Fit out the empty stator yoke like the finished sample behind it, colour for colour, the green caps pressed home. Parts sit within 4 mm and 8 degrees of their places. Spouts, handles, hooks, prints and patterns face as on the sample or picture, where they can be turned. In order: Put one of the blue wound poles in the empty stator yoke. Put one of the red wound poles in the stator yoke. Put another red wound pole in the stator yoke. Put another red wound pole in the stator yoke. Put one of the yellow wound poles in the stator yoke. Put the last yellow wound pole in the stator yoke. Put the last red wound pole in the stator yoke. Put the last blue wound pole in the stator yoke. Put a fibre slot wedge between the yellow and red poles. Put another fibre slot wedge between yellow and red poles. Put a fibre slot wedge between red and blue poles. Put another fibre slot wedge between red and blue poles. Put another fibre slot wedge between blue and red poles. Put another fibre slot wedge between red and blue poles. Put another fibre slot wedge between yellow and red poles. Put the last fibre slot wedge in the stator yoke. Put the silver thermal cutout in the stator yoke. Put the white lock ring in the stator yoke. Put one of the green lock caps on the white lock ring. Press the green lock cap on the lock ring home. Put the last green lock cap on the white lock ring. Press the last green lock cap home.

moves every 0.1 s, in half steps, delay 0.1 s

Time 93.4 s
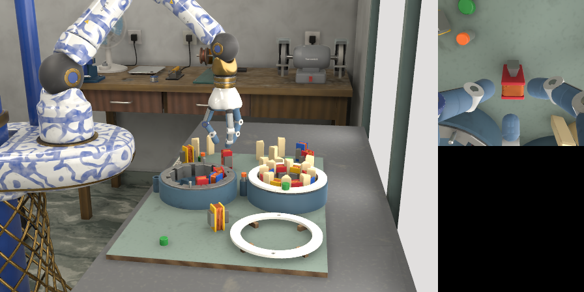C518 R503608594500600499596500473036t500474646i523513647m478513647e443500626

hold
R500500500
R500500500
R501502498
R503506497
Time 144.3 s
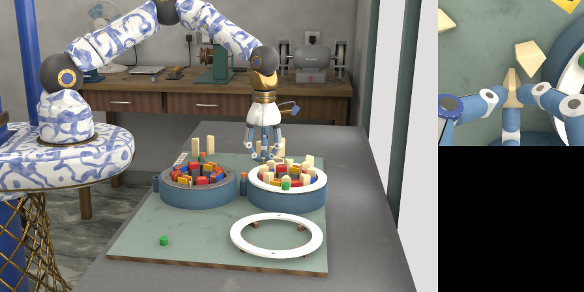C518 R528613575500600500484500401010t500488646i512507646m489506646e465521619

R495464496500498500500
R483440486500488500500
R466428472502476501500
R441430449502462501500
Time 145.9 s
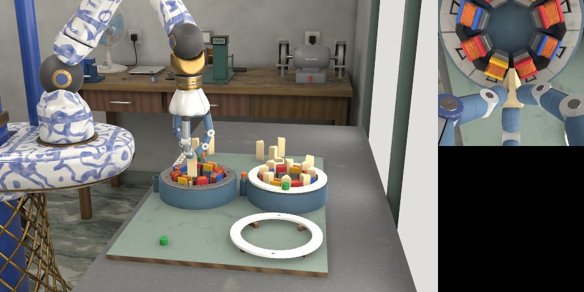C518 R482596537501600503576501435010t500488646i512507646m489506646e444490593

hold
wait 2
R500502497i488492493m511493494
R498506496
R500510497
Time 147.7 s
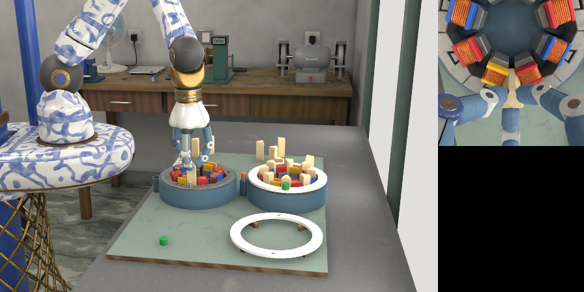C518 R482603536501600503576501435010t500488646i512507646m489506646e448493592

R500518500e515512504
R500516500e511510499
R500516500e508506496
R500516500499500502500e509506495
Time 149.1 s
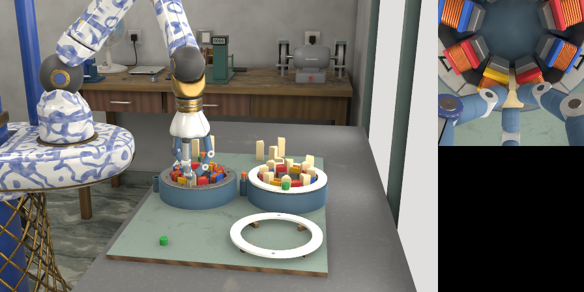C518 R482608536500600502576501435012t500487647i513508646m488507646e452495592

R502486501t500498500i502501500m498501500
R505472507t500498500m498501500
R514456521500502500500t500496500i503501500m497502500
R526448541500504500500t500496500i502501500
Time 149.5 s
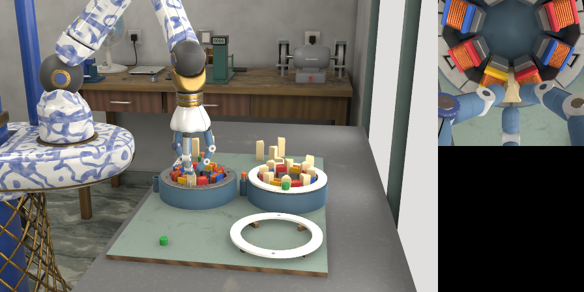C518 R483604538500600502576501435017t500484647i515509646m486508646e450494593

R540454568500508500500m498501500
R553470590500510500500
R562486602502510501500t500499500e495510560
R562496602502510501500e505520561
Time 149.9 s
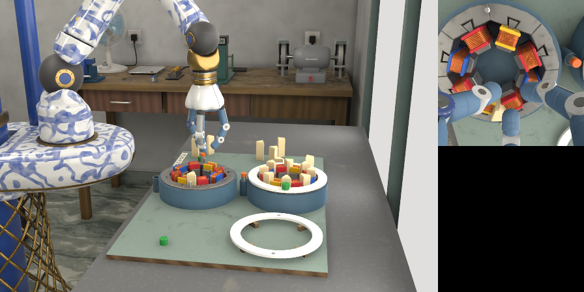C518 R492596553500600502572501431022t500481647i517510646m484509646e444491601

R563500603500510500500
R562500604500512500500
R562500604500512500500
R563502603500510500500
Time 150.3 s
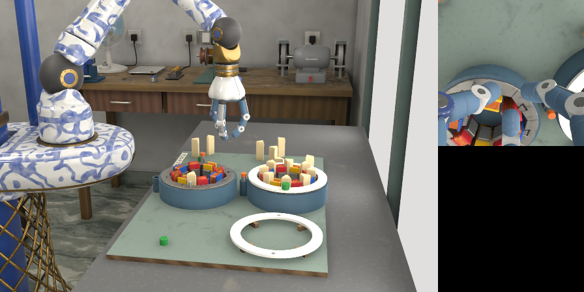C518 R505596574499600501566501425023t500480647i517510647m484509646e445496614

R562506602501510498500
R562510602501510498500e516540547
R560518600501512498500
R558528596500510500500
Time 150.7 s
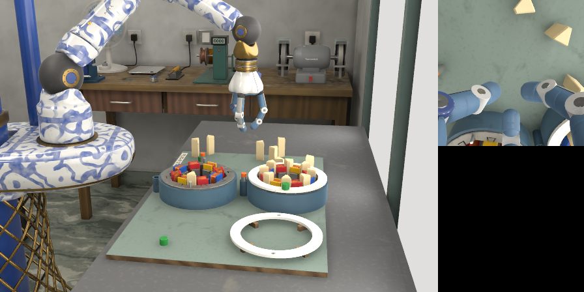C518 R519597596499600500560501420023t500480647i517510647m483509646e448503624

R546538576500508500500
R534546556501506498500
R519542531
R508532512
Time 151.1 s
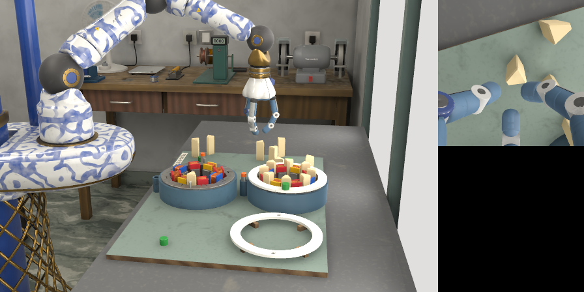C518 R527604610499600500556500417023t500480647i517510647m483509646e454514630

R502516501
R500504500
hold
hold
R502506494
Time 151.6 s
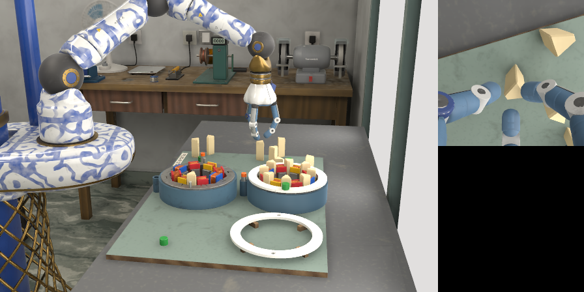C518 R528609612500600500555501417023t500480647i517510647m483509646e455516631

R506514489498502499500
R505522491
R501524496500500500500
R498516499
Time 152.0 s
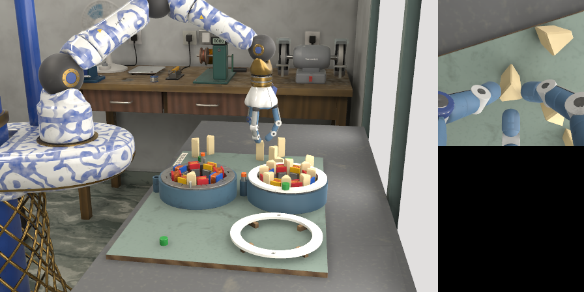C518 R529611610500600500555500416023t500480647i517510647m483509646e456517631

R500506500
hold
hold
Rt500503500i498499500m502499500
Rt500505500i496498500m504498500
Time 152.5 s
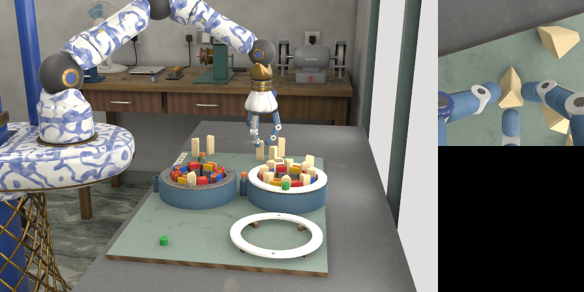C518 R529613610500600500555500416023t500480647i517510647m484509646e457518631

Rt500505500i496498500m504498500
Rt500505500i496498500m504498500
Rt500505500i496497500m504497500
Rt500501499i499499499m501499499
Rt500505497i494496496m506496496
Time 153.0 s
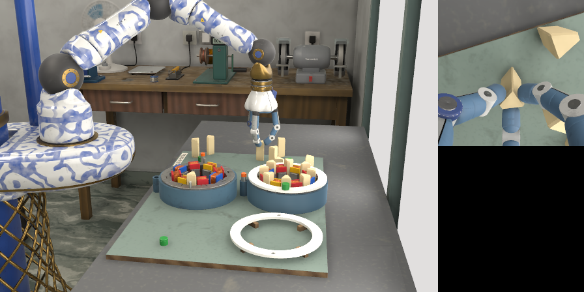C518 R529613610500600500555500416014t500486647i513508647m487507647e457518631

Rt500509495i489493493m511494493
Rt500512494i486492492m514492492
Rm513493493
hold
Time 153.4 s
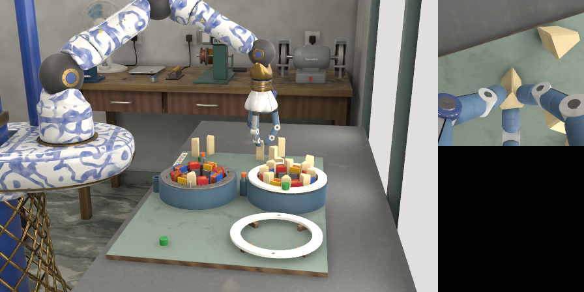C518 R529613610500600500555500416011t500487646i512507646m489507646e457518631

Rt500510495
hold
R500496500
R498482499e495496503
R497464495500498500500e489486501
R488442480500494500500e481468492
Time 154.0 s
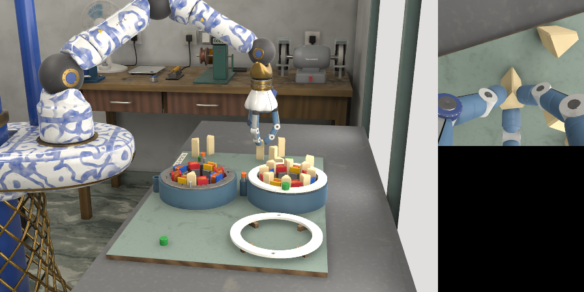C518 R529612610500600500555500416011t500487646i512508646m489507646e456518631

R476428460500488500500
R457430432498478499500
R441446408497472500500
R432466393496468502500
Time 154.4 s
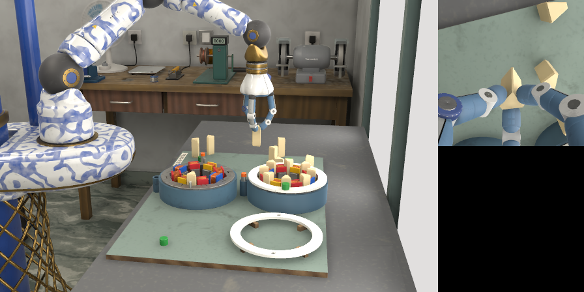C518 R525600604501600500560500420011t500487646i512508646m489507646e451508627

R430484387497466503500
R428494385499464502500e479458447
R430498387497464500500
R435500399496468502500
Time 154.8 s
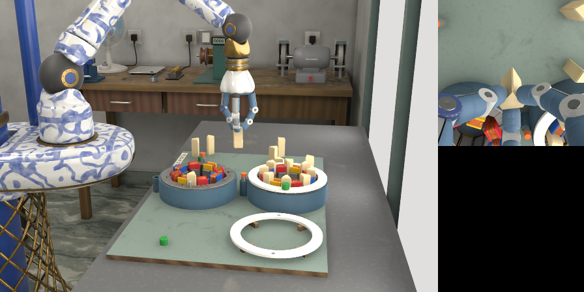C518 R509594579501600499579499439011t500487646i512508646m489507646e445496616

R445504412496474502500
R462510439496482502500
R478512464499490502500
R491508485499496502500
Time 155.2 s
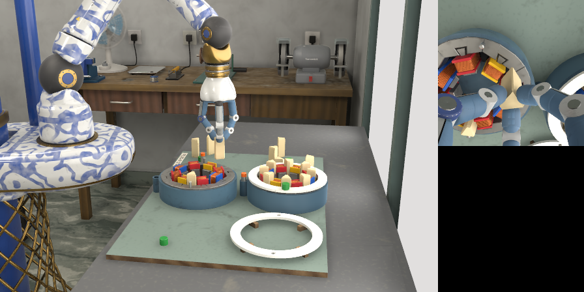C518 R498595561501600498590498456011t500487646i512508646m489507646e442491606

hold
hold
R500500500
hold
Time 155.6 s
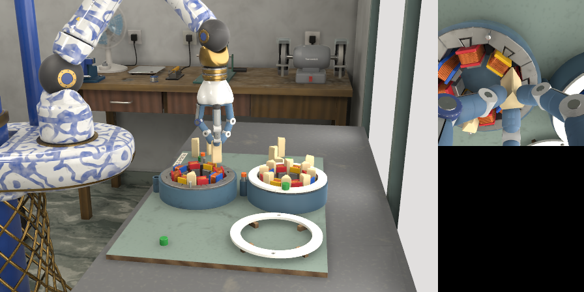C518 R497596560500600497590499457011t500487646i512508646m489507646e443491606

R501504498
R503508497499500502500
R503510497
R501512498
R500512500
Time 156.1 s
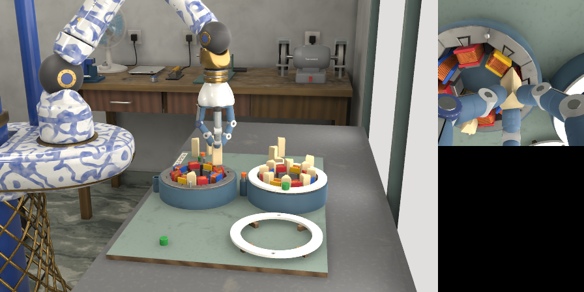C518 R497598559499600497591499457011t500487646i512508646m489507646e444492606

R500510500
R500510500
R498512499
R498512499
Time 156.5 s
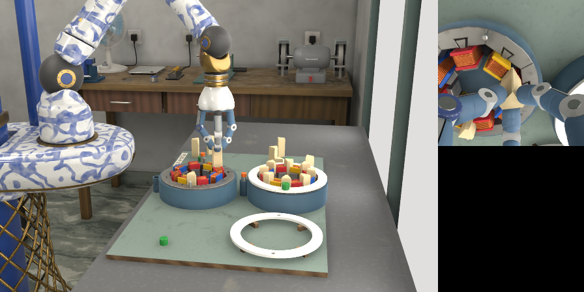C518 R497600559500600497590499457011t500487646i512508646m489507646e445493606

R500510500i488491493m512492493
R500510500
R500512500
R500514500
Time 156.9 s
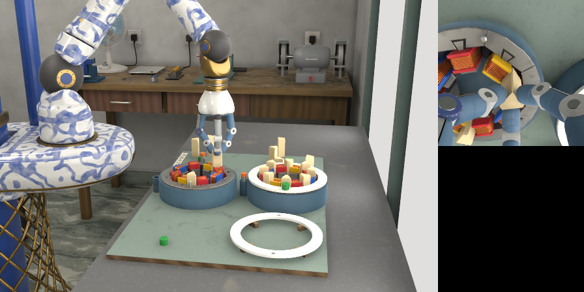C518 R497602559500600497591499458011t500487646i512507646m489507646e447494605

R500514500
R500514500
R500516500
R500516500
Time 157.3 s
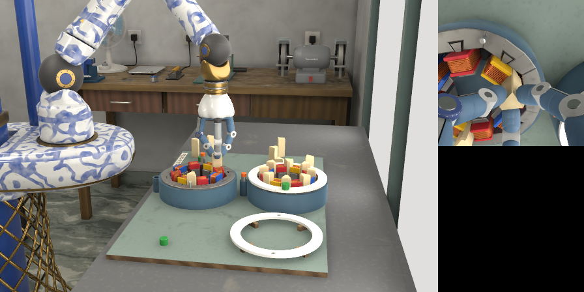C518 R497605559500600497590499457011t500487646i512507646m489507646e448495605

R500516500
R500516500
R499516502
R499516502
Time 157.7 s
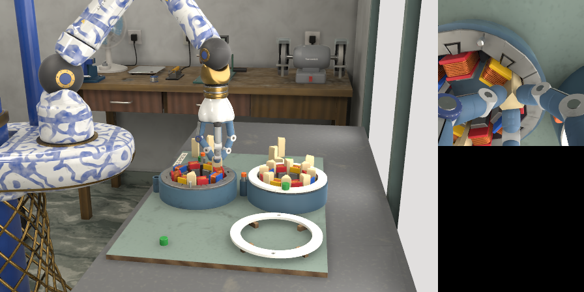C518 R497607559500600497591499457011t500487646i512507646m489507646e449496605

R500514500
hold
hold
hold
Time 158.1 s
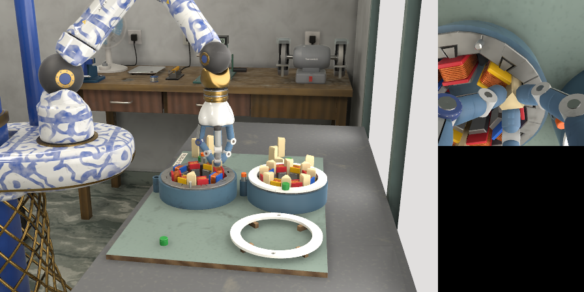C518 R497609559500600497591499458011t500487646i512507646m489507646e450496605

R500500500t500506497i493496496m507495496
R500498500t500501500i499500500m501500500
Rt500499500i501500500m499500500
R500496500t500499500i501500500m499501500e501502508
R502484501t500498499i502501499m498501499
R507470503t500498499
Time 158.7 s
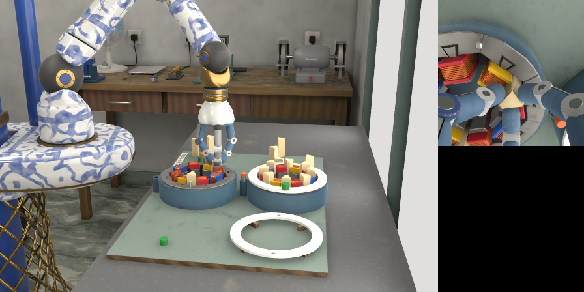C518 R497608559500600497590499457015t500485647i514508647m487508646e450497606

R530462511500502500500t500497500i501501500m498501500
R556462523500506500500i501501501m498501501
R585474535503510500500
R605488542503512500500
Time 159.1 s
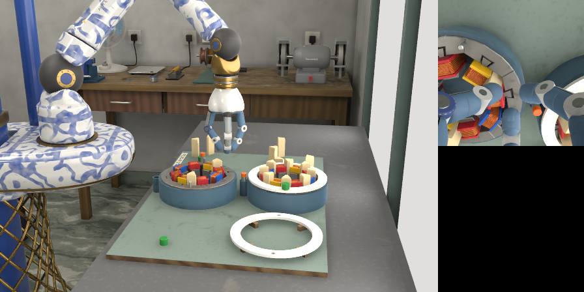C518 R505601562499600497589499455020t500482646i515509646m485509646e449497608

R617502546504512498500i501500500
R614512546504510498500e562570506
R599524539504510498500
R579536530503508497500
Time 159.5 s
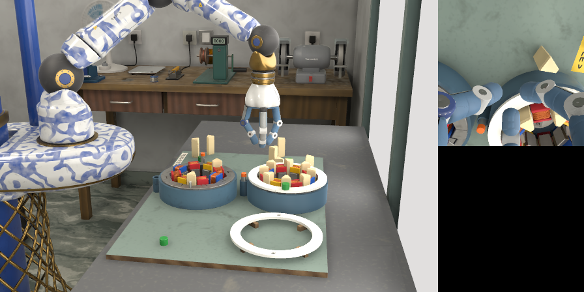C518 R529601572499600499585500448021t500482646i516509647m485509646e461508610

R547538518503504497500
R519532508501502498500
R506520502
hold
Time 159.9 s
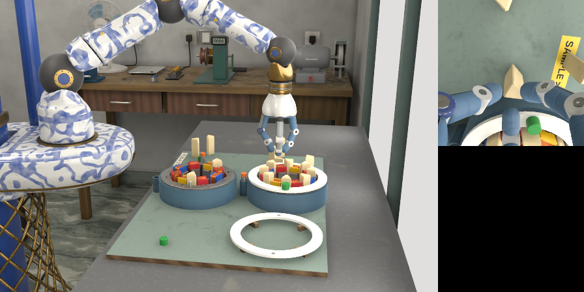C518 R537608575499600500583501445021t500482646i516509647m485509646e468519609

hold
hold
R502506494
R503512490501498498500t500503499i495497498m504497498
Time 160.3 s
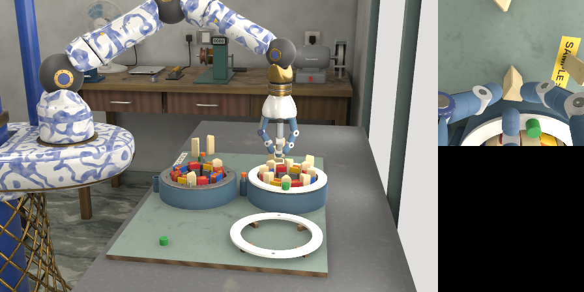C518 R537609575500600500583500445021t500482646i516509647m485509646e468519609

R502520491t500501500i499499500m501500500
R500522497t500503499i496498498m504498498
R499516502t500499501i501501501m499501501
hold
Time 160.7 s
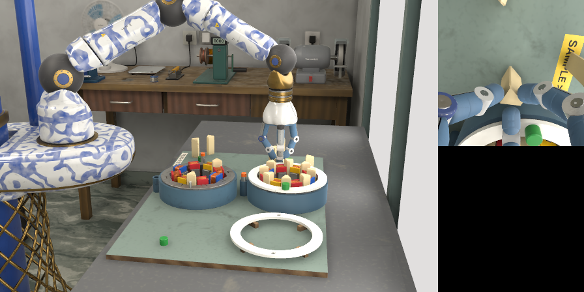C518 R538613574500600500584500446015t500484646i513508645m487508645e470521608

hold
hold
hold
Rt500503500i498499500m502499500
Rt500506500i496498500m504498500
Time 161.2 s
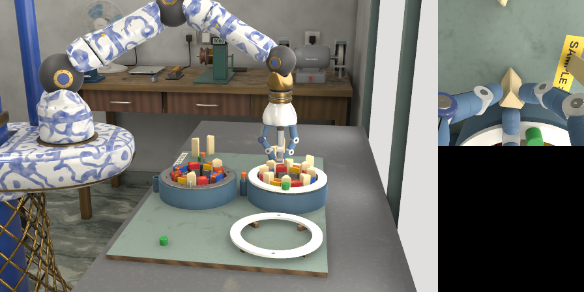C518 R538613574500600500584500446018t500483647i515509647m486508646e470521608

Ri496497500m504497500
Rt500501500i499499500m500499500
Rt500505497i494496496m505497496
Rt500509495i489494493m511494493
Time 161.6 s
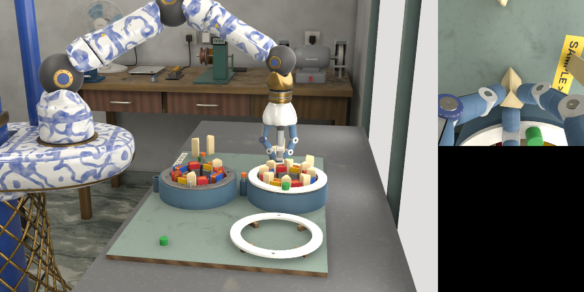C518 R538613574500600500584500446014t500486648i513508647m487507647e470521608

Rt500512494i486492492m514492492
R500500500
Rt500510495
hold
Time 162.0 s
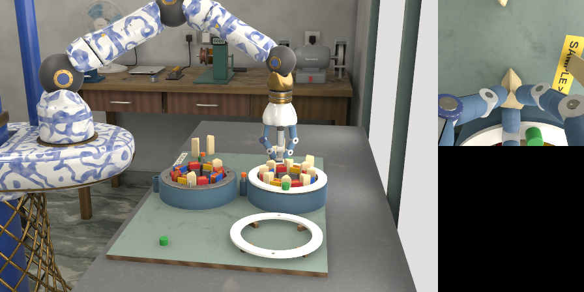C518 R538613574500600500584500446010t500487646i512507646m488507646e470521608

hold
R500486500
R497468500
R487442497500502500500
R471426495499504502500e468456510
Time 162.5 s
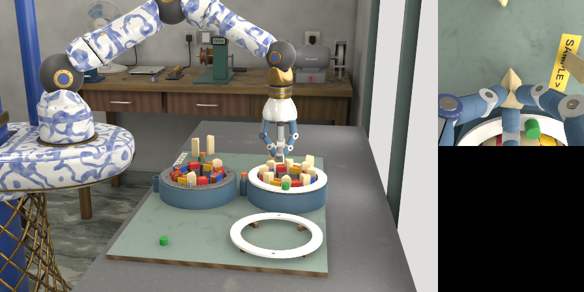C518 R537609574500600500584500445010t500487646i512507646m489507646e469519608

R445420489500510500500e452440518
R419426486500514500500e436426515
R397444481500518500500e426424512
R385464477499522502500
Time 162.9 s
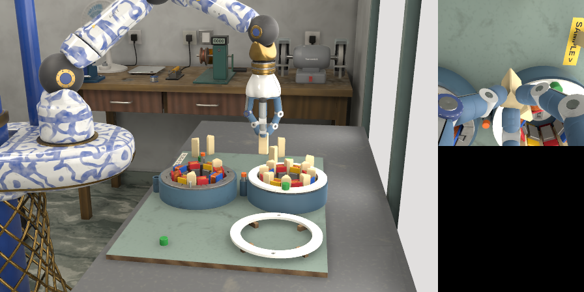C518 R524593571501600500579499439010t500487646i512507646m489507646e459507610

R378482476500522503500
R376494475500522503500
R378500476500522503500e424448492
R380506477499522502500e426456489
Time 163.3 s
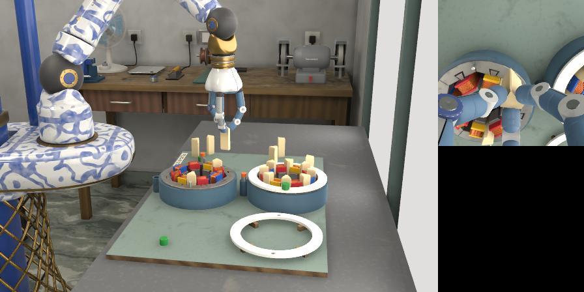C518 R499590566502600501569499427010t500487646i512507646m489507646e442492610

R394514481499518502500e439466487
R413522484500516503500e457478486
R448526488500510503500e483492492
R474526494e503502497
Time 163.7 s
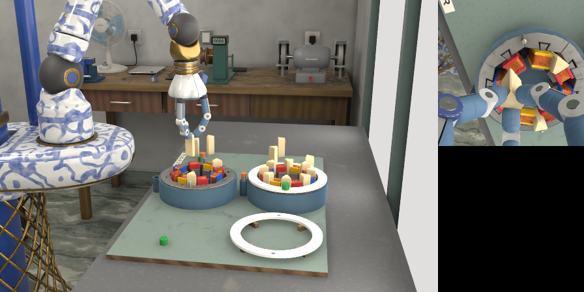C518 R479594563502600501559500419010t500487646i512507646m489507646e428484607

R490516497499502502500e509504502
hold
hold
hold
R500500500
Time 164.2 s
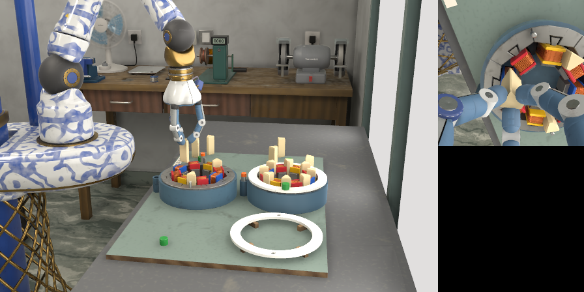C518 R477596562501600500558500419010t500487646i512507646m489507646e429484607

R499504502
R500508503502500501500
R500512503
R500512500
R498510499
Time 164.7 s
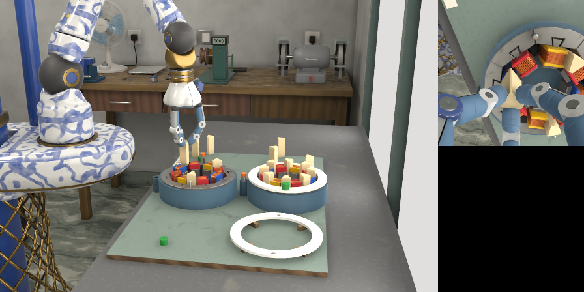C518 R477598563501600501558500419010t500487646i512507646m489507646e430485607

R500510500
R502512501m513494493
R500512500
R498510499
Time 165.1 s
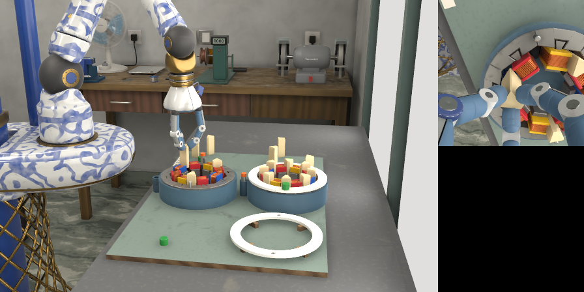C518 R477600563501600501558500419010t500487646i512507646m489507646e432486607

R500510500
R500510500
R500512500
R500514500
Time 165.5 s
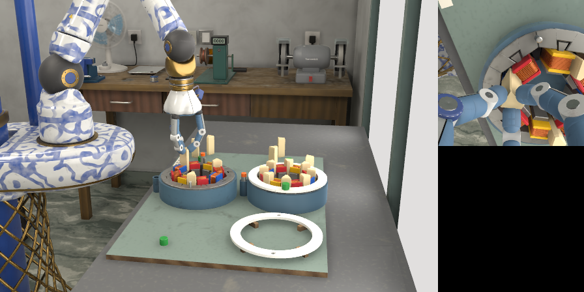C518 R477602563501600501558500419010t500487646i512507646m489507646e434487607

R500514500
R499514502
R499514502
R500516500
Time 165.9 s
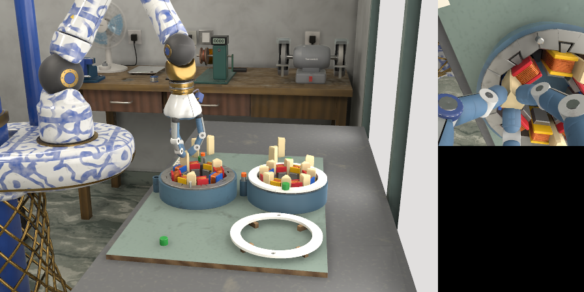C518 R477605563501600501558500419010t500488646i512507646m489507646e435487607

R498514499
R498514499
R499514502
R499516502
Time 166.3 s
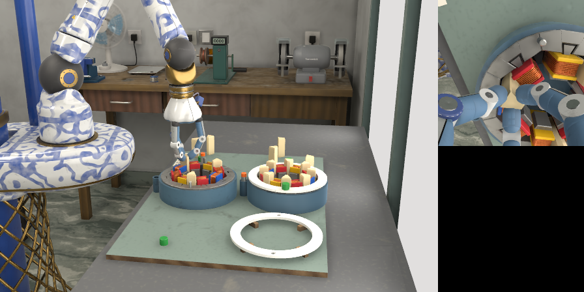C518 R477607563501600501558500419010t500488646i512507646m489507646e437488606

R500512500
R500508500
hold
Ri486494492m512493493
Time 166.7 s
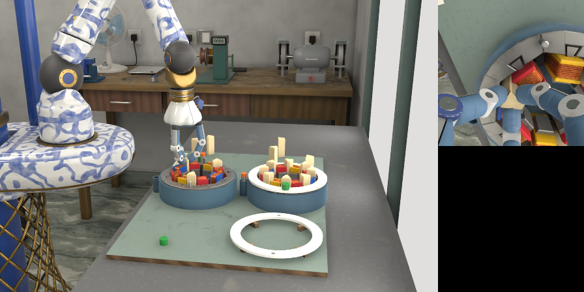C518 R477609563501600501558500419010t500488646i512507646m489507646e439489606

hold
Rt500506497i492496496m507496497
R500500500t500501500i499499500m501500500
R500498500t500499500i501500500m499500500
Rt500498500i501500500m499501500
R499492502t500498500i502501500m499501500
R500478503t500498500i502501500m498501500
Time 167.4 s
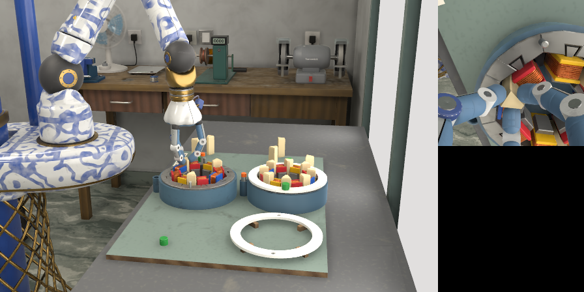C518 R477609563501600501558500419014t500486647i513508647m487508646e438489606

R502466517t500496500i503502500m497502500
R503460544500504500500m497501500
R505466573500506500500e449488538
R508480602499508502500t500499500
